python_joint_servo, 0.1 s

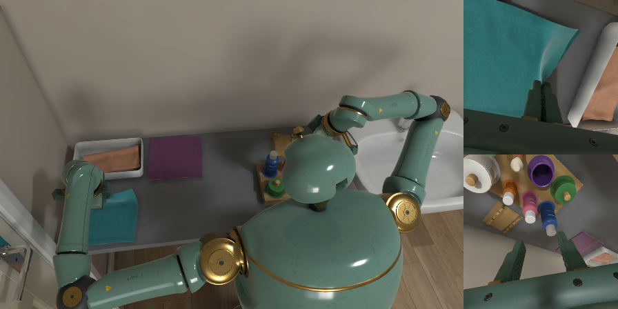R joints 139 43 -74 132 -102 104 -158, 408 -99 221, 32 26 -91, -64 77 0, 48. L joints -35 82 66 108 122 -107 -53, 467 522 56, 25 -3 -97, 96 -14 25, 3. Torso joints 139. Base. Camera -149 337 996, 58 -21 -79, -27 -96 6
right.servo_j([2.422, 0.754, -1.290, 2.312, -1.783, 1.821, -2.752])
right.gripper.move(0.048)
left.servo_j([-0.611, 1.437, 1.158, 1.886, 2.130, -1.860, -0.933])
left.gripper.move(0.003)
torso.move(0.139)
base.move(0.000, 0.000, 0.000)

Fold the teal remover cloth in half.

right.servo_j([2.419, 0.754, -1.292, 2.314, -1.786, 1.818, -2.751])
left.servo_j([-0.623, 1.309, 1.220, 1.973, 2.078, -1.804, -0.993])
left.gripper.move(0.000)
torso.move(0.140)
